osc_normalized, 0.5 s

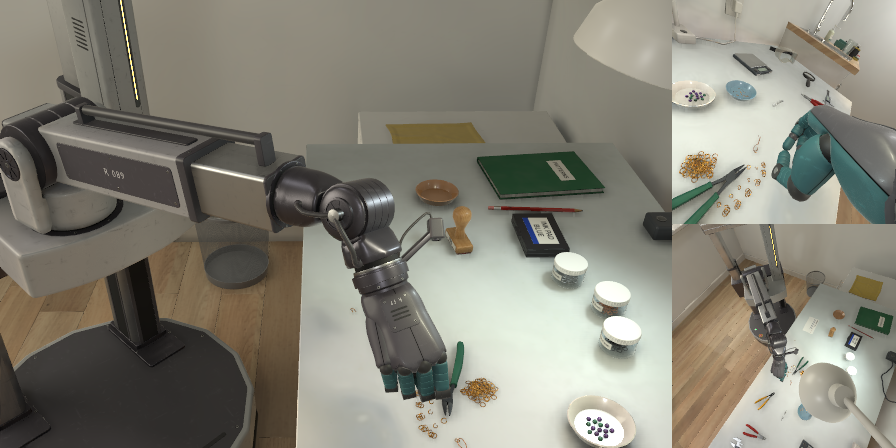R 755 79 78, 13 15 -98, 87 -49 4, 0, tips 18 39 102, 19 55 102, 6 36 86, -8 31 77, -18 32 70. Camera 1070 -410 699, -57 60 -56, 72 69 0

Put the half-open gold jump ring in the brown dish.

[-0.005, 0.101, -0.242, -0.044, 0.217, 0.073, 1.00, 0.000, 0.000, 0.000, 0.001, -0.003, -0.006, 0.000, 0.000, 0.000, 0.000, 0.000, 0.000, 0.000, 0.000, 0.000]
